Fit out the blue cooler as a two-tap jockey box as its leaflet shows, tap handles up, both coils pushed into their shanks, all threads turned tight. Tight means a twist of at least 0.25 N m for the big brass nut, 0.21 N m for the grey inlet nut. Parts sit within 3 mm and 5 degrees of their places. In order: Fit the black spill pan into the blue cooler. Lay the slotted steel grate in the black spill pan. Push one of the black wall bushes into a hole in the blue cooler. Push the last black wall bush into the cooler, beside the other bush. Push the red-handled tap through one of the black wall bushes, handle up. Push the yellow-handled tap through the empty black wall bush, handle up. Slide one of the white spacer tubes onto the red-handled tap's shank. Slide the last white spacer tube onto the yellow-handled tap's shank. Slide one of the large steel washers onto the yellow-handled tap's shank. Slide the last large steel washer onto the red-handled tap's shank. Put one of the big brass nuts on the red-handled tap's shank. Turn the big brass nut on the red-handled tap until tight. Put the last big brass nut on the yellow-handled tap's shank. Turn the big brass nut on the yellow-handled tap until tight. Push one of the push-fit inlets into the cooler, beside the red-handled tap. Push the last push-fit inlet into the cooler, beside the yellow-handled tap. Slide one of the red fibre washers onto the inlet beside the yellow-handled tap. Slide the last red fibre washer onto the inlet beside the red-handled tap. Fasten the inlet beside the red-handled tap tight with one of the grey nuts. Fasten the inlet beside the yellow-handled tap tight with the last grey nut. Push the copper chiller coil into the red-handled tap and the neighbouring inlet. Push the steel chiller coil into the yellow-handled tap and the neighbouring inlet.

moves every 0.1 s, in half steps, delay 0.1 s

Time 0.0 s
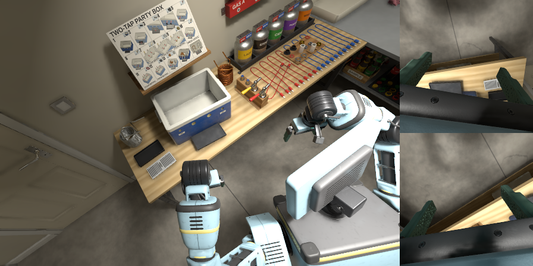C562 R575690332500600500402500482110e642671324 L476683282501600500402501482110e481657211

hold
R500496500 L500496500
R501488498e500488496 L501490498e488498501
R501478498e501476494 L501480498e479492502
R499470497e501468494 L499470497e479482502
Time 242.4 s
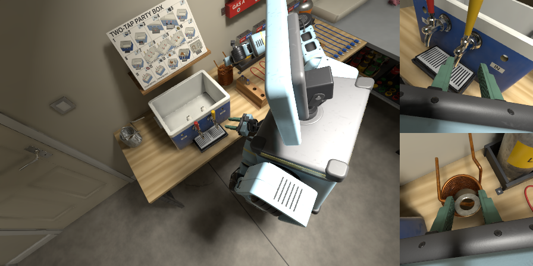C562 R503727489476577559591497541040e589658460 L497724373415535539541499591041e510740291

B504507518
hold
hold
hold
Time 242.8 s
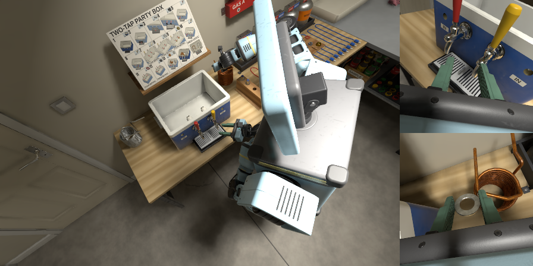C562 R496727486474577559590497544040e583658460 L494723370413535536538499592041e510740289

hold
hold
hold
hold
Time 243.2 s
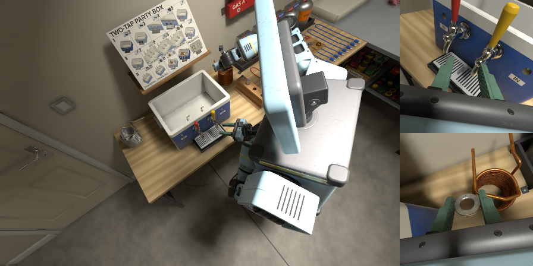C562 R496727486474577559590497544040e583658460 L494723370413535536538499592041e510740289

hold
R512476483492498494500 L492508512500522500500e495508467
R525448465481498489500 L482514525500546500503e474508437
R536422450473498483500 L479514526500554500500
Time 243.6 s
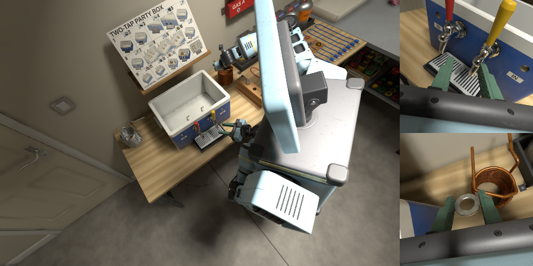C562 R499722482476581553589497545040e586656460 L493725373420535549552499585043e507741282

R540410437468498479500 L481514527500556500500
R534414416463496479500 L482514529500556500500
R522428400463496479500 L484514526500552500500
R500452384465496480500e457466493 L492508514500532500500
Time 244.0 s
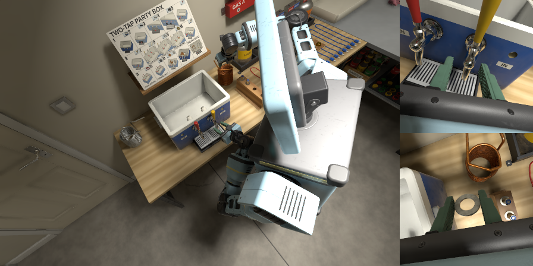C562 R506703463489595528587496548040e588649459 L489728379447534578583500556044e491736270

R481474373469496481500e436464491 L497502503500512500500
R469492371474498484500
R463504373477498487500
R456516374475498487500e410490481
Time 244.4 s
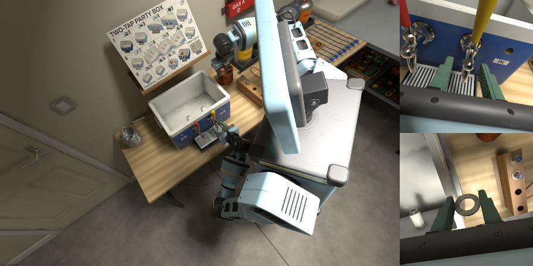C562 R500701439498599512586495551040e573644457 L489728379449534579584500554044e489735268

R451522381474498486500e406494475
R439538397470498484500e403512471
R431554420464498483500e404534469
R430572470462498483500e420552472
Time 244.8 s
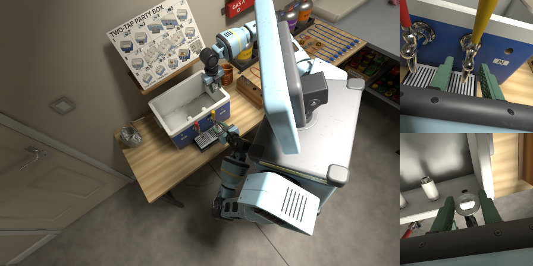C562 R488709417511599490585496553040e553646451 L489728379449534579584500554044e489735268

R434580514464498483500
R448568531470500489500
R463554527479500493500 L502502501
R479528517490500498500
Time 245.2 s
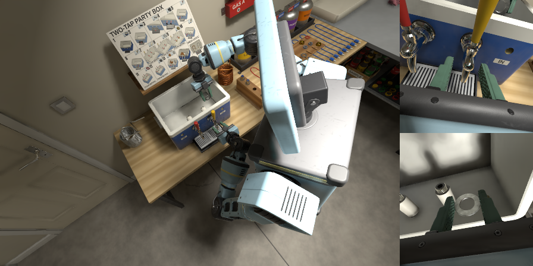C562 R476724421521592467584500554040e540659445 L489728380449534579584500554044e489735268

R493510506496500498500
hold
hold
hold
hold
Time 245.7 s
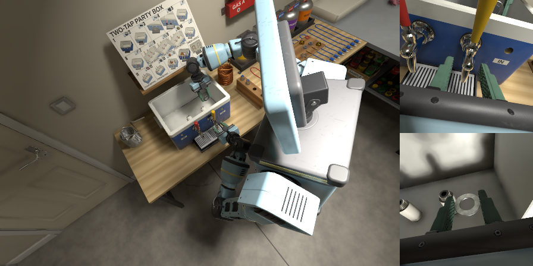C562 R475725422521592467584500554040e539660445 L489728379449534579584500554044e489735268

L487502529501502498494
R500500500 L475504555502504496490
L473506554
L481510537
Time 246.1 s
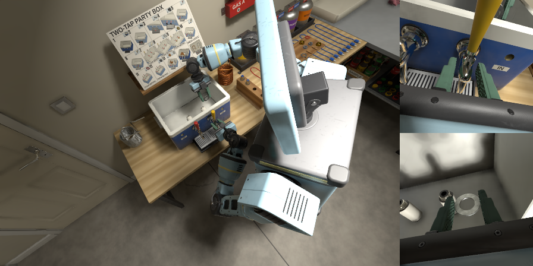C562 R475725422521592467584500554040e539660445 L485729388451534580585499553034e487734274

L490506517
hold
hold
L500500500500500500466
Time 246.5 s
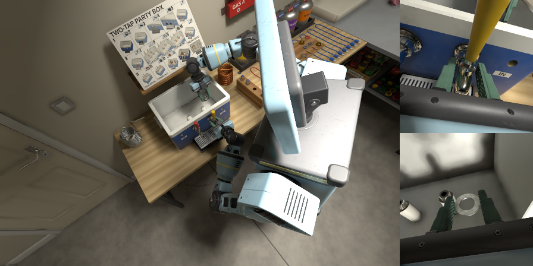C562 R475725422521592467584500554040e539660445 L484730390451534580585499553034e487733275

hold
hold
hold
hold
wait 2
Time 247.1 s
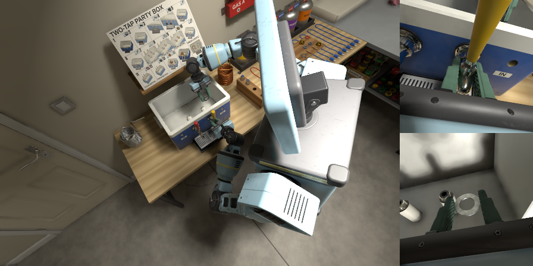C562 R475725422521592467584500554040e539660445 L484730390451534580585499553023e487733275

hold
hold
L502500501
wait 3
L501500503501500503500
L500500504
L496500509
L500500500500500500500
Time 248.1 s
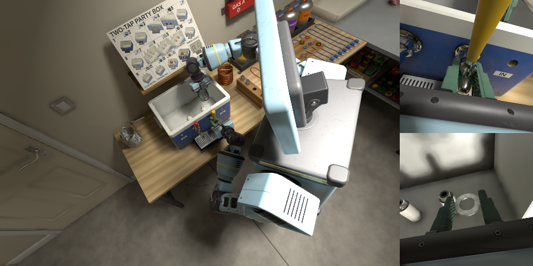C562 R475724421521592467584500554040e539660445 L484730390450534580585500553023e487733276

L502500501
hold
hold
hold
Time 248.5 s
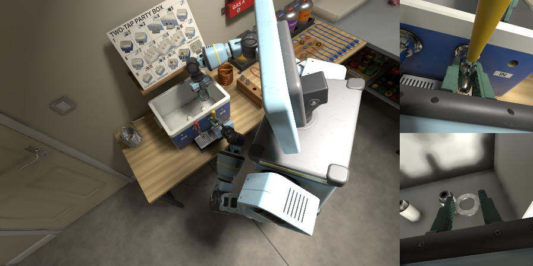C562 R475725422521592467584500554040e539660445 L484730390450534579584500554023e487733276

hold
R498502499 L501500503500502500500
R484514491
R469528481
R461536475502498501500
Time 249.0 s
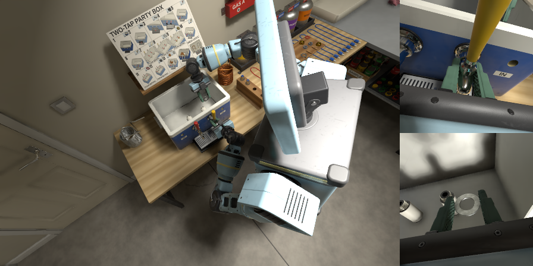C562 R473726420521592467584500554040e535662442 L484730390450534580585500553023e487733276

R462534476
R475530478
R489524482502500501500
R498514490
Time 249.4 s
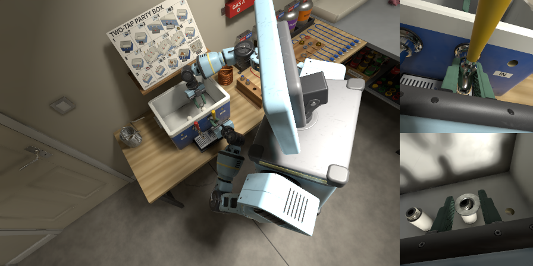C562 R466733415521592468584500555040e529666437 L484730390450534580585500553023e487733276

hold
R500500500
hold
R500500500
R500502500
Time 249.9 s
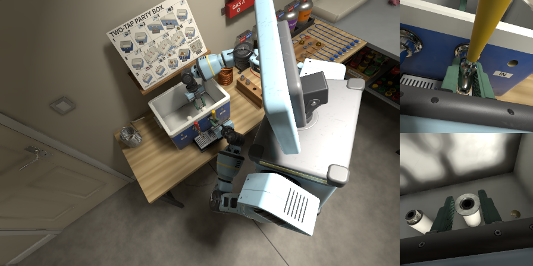C562 R466735414521593468584500555040e529666436 L484730390450534580585500553023e487733276

R501504498497500501500
R502506496
R504504495
R505500494
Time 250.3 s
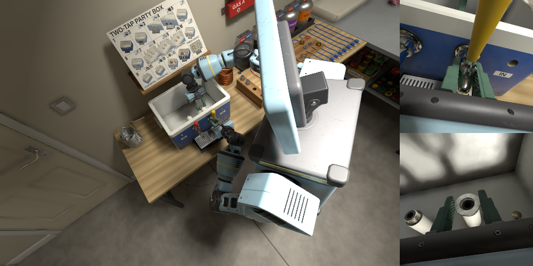C562 R467735413521592467584501555040e530667437 L484730390450534580585500553023e487733276

R505500494
R505500494
R506500492
R506500492
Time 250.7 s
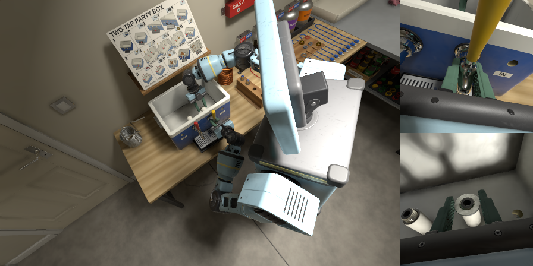C562 R468735412521592467584500555040e531667438 L484730390450534580585500553023e487733276

R505500494e502492501
R502500495e500492500
R502498495
hold
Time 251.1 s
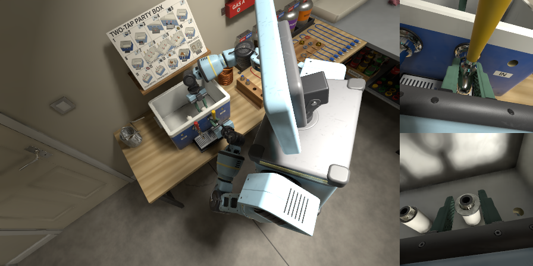C562 R468735410520592468584501554040e531666438 L484730390450534580585500553023e487733275

R500500500 L500500500500500500500
hold
hold
hold
hold
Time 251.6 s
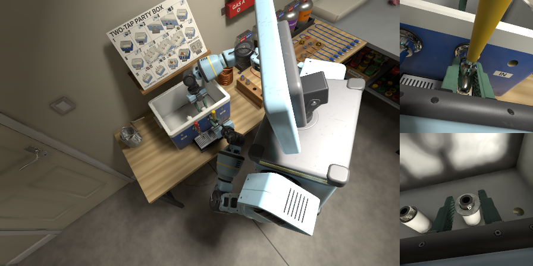C562 R468735410521592467584501555040e531666438 L484730390450534580585500553023e487733275

hold
R500500500500500500514
hold
hold
hold
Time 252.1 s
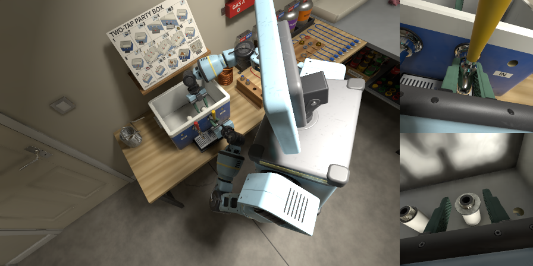C562 R468735410521592467584501555054e531666438 L484730390450534580585500553023e487733275

hold
hold
L500500500500500500518
hold
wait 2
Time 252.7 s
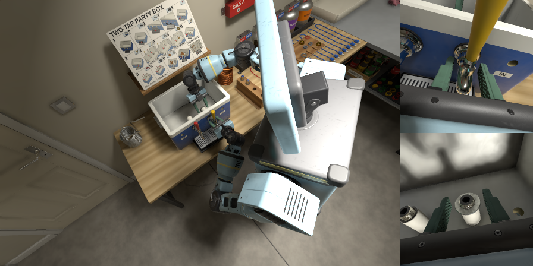C562 R468735410521592467584501555054e531666438 L484730390450534580585500553041e487733275

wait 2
R500486500 L513492482
R500468500 L526482461500498500500
R500448500 L533470447500490500500
R502436501 L531458446499478502500
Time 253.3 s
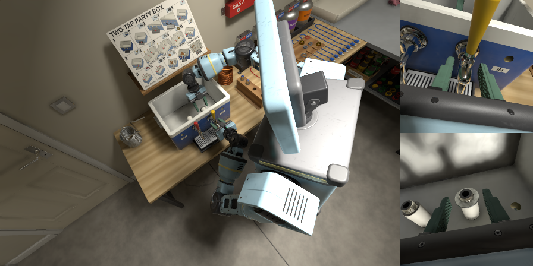C562 R468729410520592467584501555054e532663439 L489727383448534578583499556041e489735272

R505418502502500501500e510454507 L516452461499460502500
R513406510504500502500e518444513 L500454480500448500500
R537418530513502506500e549442533 L497462492500452500500
R563446549524502511500e578452551 L498474495499464502500
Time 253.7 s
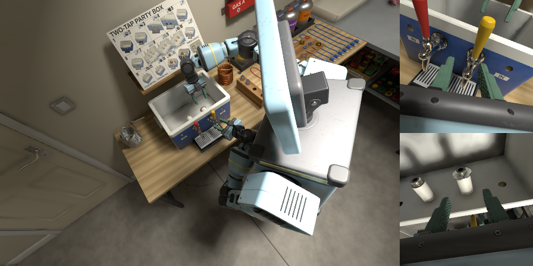C562 R472712413518594472584500554054e537652443 L490717377426534558562499579041e500738285

R578458560530502516500e599454554 L499482497499480502500
R584468562530502516500 L501494498500492500500
R584474562530504516500
R582478562528504515500
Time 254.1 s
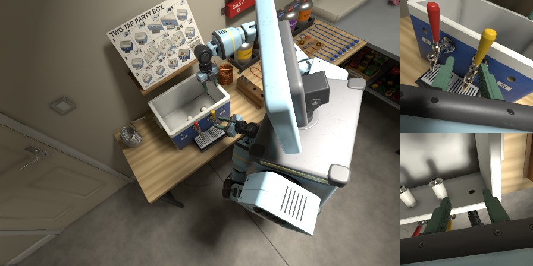C562 R490704426506600494585498552054e559645453 L490715376421534551554500584041e503737289

R566478552525502513500
R549484538518502508500
R524492520510500502500
hold
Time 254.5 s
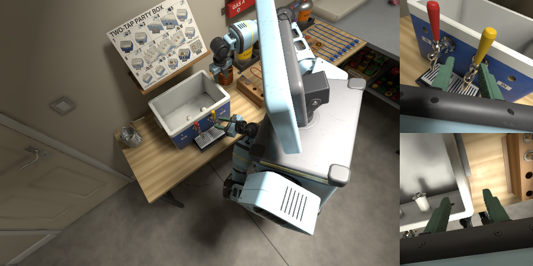C562 R501700435498600507586498551054e574644457 L490715376421534551554500584041e503737289

R500500500
hold
B500500499
B498497492
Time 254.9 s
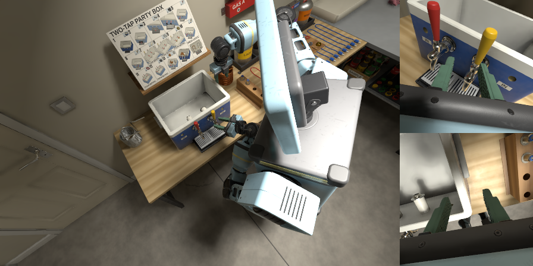C562 R501700435499600507586497551054e574644457 L490715377421534551554500584041e503737289

B496492479
B493486465
B490480451
B487476441
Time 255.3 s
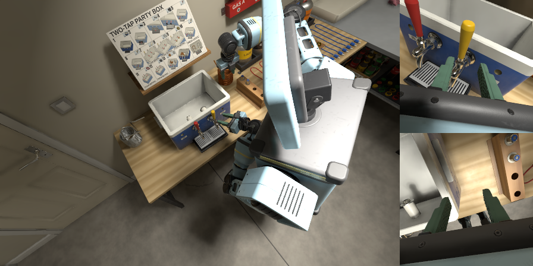C562 R517700444500600508590497542054e592644459 L500715387426534558562500579041e506737298

B485473432
B484472428
B484472427
B485473429
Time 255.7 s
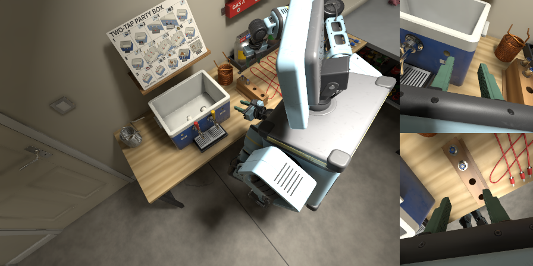C562 R562700459501600507598497520054e633644457 L532715408442534574579500562041e515737318

B486475434
B488478443
B490482454
B493487467
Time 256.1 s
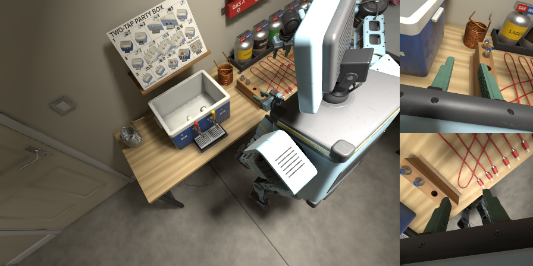C562 R593700463502600507600498504054e665645448 L556715417455534582588500548041e525737333

B496492481
hold
hold
hold
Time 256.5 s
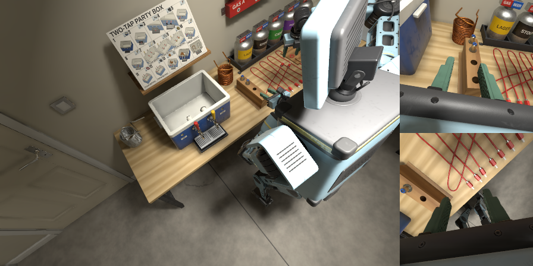C562 R597700463502600507600497502054e671645446 L559715418456534583589500546041e527737335

hold
hold
R518516519509500500500
R534536542520502500500
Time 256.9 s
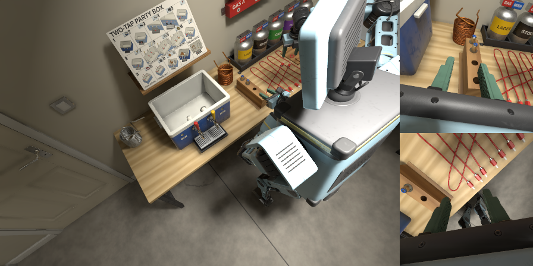C562 R598702465503599510600497502054e672645446 L559715418457534583589500546041e527737335

R551552561527504499500
R563560573533502500503
R568564577536502499500
R567566579538504500500e549532479
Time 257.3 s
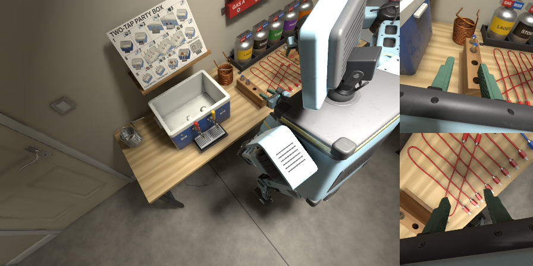C562 R613716481504594535600496498057e683652443 L559715418457534583589500546041e527737335

R565564578538504500500e542530480
R565562578538502500500e538532480
R568562577538502500500e533532480
R570562578539502500503
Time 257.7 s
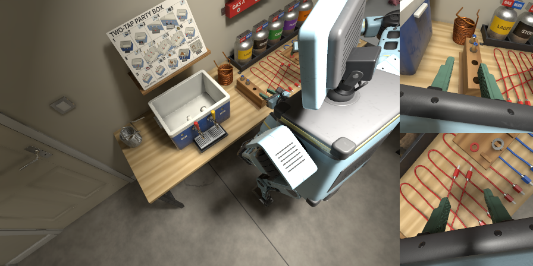C562 R627729498505581558600497495058e691659439 L559715418457534583589500546041e527737335

R568562577538502500500
R566562576538504500500
R566560576538504500500
R564560576538502500500
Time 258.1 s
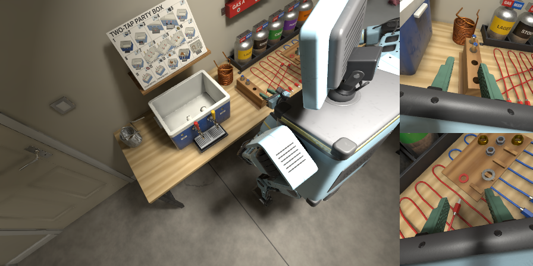C562 R640741512507565576600498492060e692666437 L559715418457534583589500546041e527737335

R565560574538502500500
R564558571537502501500e468540516
R551548556530502501500
R535532540522502499500
